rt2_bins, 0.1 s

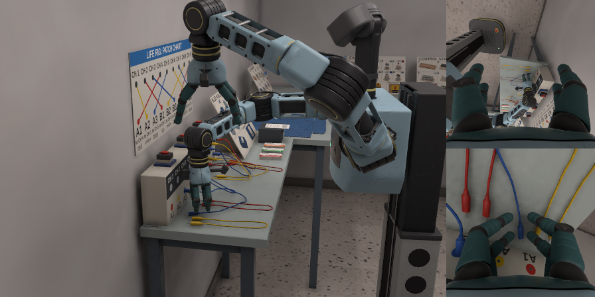R 515 -60 34, -2 0 -100, -31 95 0, 21, tips 18 -19 131, 19 18 131, -19 18 131, -19 -19 131. L 439 274 403, 2 -21 -98, 100 8 0, 112, tips 19 66 131, 19 -66 131, -19 -66 131, -19 66 131. Base. Camera 289 1290 638, 11 -95 -29, -99 -11 -1

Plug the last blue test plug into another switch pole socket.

0 128 128 124 128 128 129 205 128 128 128 128 128 128 128 128 128 128 128 128 128 128 128 128 128 128 0 128 128 128 128 128 128 128 128 128 128 128 128 128 128 128
